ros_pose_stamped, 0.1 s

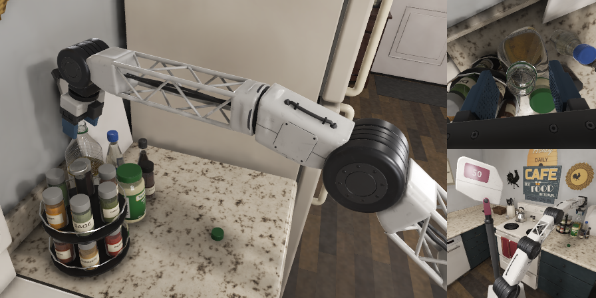R 1011 667 279, 21 14 -97, 56 -83 0, 62. Camera 144 801 816, 68 -45 -58, -50 -86 9
pose: {position: {x: 1.0113, y: 0.6672, z: 0.2788}, orientation: {x: -0.949, y: -0.289, z: -0.124, w: 0.036}}
gripper: {position: 0.0624}

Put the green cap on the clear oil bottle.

pose: {position: {x: 0.9998, y: 0.6578, z: 0.2888}, orientation: {x: -0.943, y: -0.309, z: -0.120, w: 0.041}}
